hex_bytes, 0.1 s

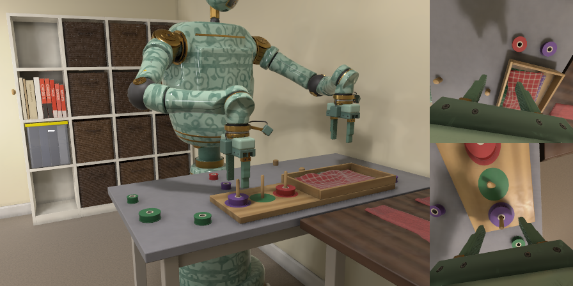R 56 288 929, -1 100 -1, 42 0 -91, 72. L 444 236 1238, -1 100 0, 44 0 -90, 62. Base. Camera 1155, 0 20 98, 100 2 0

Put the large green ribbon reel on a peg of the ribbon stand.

7B37F57818008008005818008008008008008006FE800800800
